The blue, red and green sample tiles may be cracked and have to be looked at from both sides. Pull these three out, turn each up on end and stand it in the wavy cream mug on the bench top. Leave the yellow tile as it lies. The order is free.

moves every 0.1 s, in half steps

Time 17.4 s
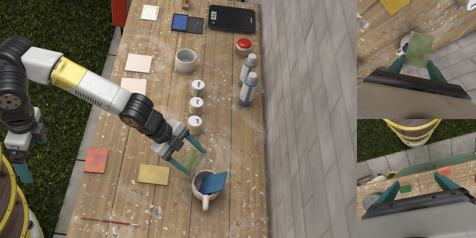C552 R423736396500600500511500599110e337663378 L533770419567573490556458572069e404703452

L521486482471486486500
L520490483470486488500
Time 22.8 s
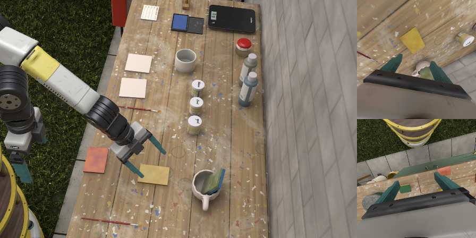C552 R423736396500600500511500599110e337663378 L497782425551586498568461562088e388684456

L413512514525522521500
L416514513523522520500
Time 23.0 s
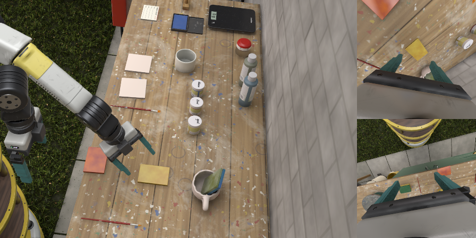C552 R423736396500600500511500599110e337663378 L488784427544590502576461552088e385682456

L418516513522522522500
L422516514522522524500
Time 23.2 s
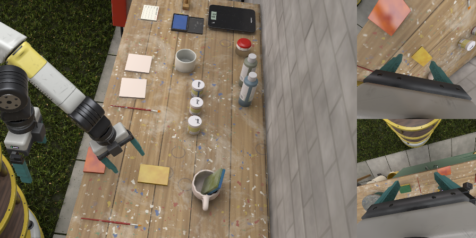C552 R423736396500600500511500599110e337663378 L479785428538592507583463542088e383680457

L424518513520522523500
L431520511518522523500
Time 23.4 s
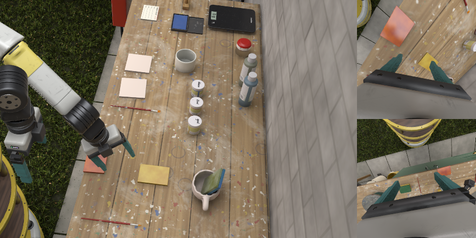C552 R423736396500600500511500599110e337663378 L473787430532594510588467534088e381679457

L436520511517522525500
L442522511515524524500
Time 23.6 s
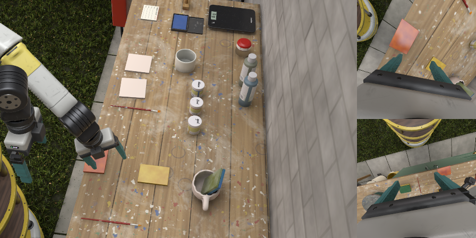C552 R423736396500600500511500599110e337663378 L463790431523596515594474521088e381679457

L447522508515524526500
L453524508515522526500
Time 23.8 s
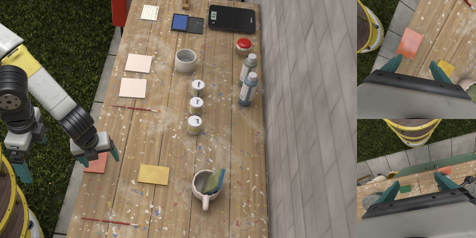C552 R423736396500600500511500599110e337663378 L458792432515597519598483511088e383680457

L464524507513522525500
L473528506510520520500
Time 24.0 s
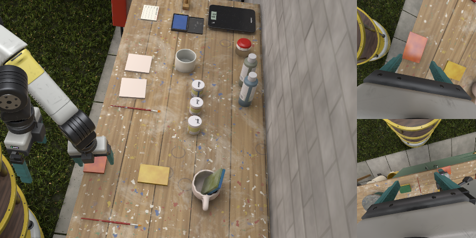C552 R423736395500600500511500599110e337663378 L454795433507597523600492502088e385682457

L482528505506514515500
L489524503503508509500
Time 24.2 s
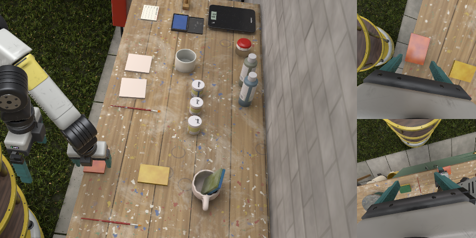C552 R423736395500600500511500599110e337663378 L452799433503597525600498495088e387684456

L495518503
hold
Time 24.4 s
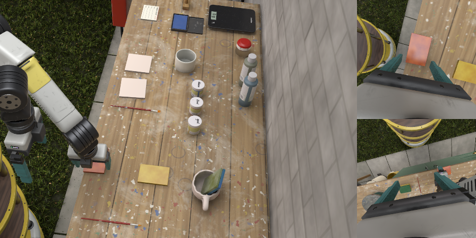C552 R423736396500600500511500599110e337663378 L451801433502597526600500494088e389685455

L498500499500500500500
L498498499
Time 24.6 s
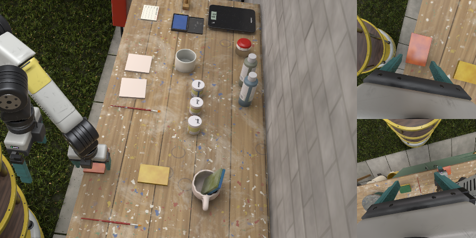C552 R423736396500600500511500599110e337663378 L451801433502597526600500494088e389685455

hold
L497500501
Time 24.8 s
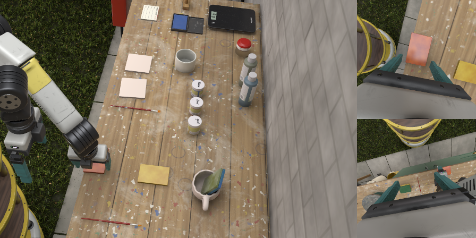C552 R423736395500600500511500599110e337663378 L451801433501597526600500494088e389685455

L499510502
L499518504
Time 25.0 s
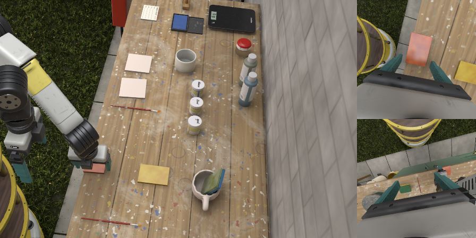C552 R423736395500600500511500599110e337663378 L451803434502597526600500494088e389685455

L499522504
L499520502
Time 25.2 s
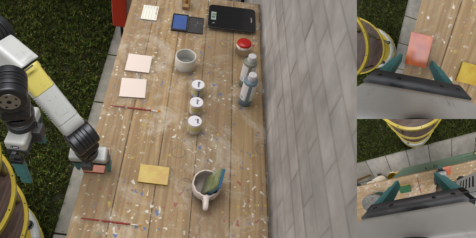C552 R423736396500600500511500599110e337663378 L451806434501597526600500494088e390686455

L497512501
hold
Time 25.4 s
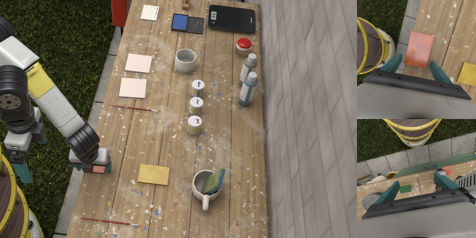C552 R423736395500600500511500599110e337663378 L451806434502597526600500494089e391687455

L497500501
L497500501500500500471
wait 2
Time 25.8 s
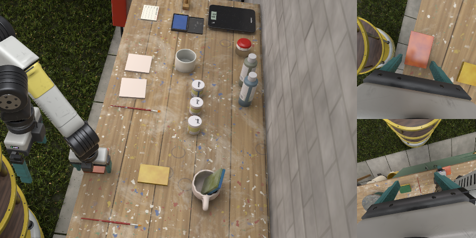C552 R423736395500600500511500599110e337663378 L451806434502597525600499494089e391687455

hold
hold
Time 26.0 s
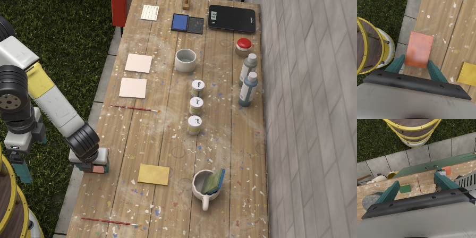C552 R423736395500600500511500599110e337663378 L452806434502597526600500494069e391687455

hold
hold
hold
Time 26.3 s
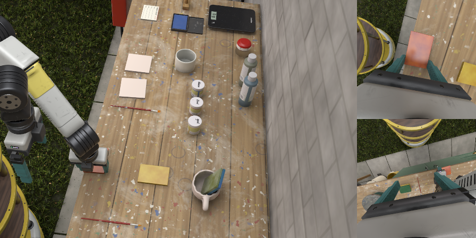C552 R423736396500600500511500599110e337663378 L451806434502597525600500494069e391687455

L498492499
L500482500499498497500
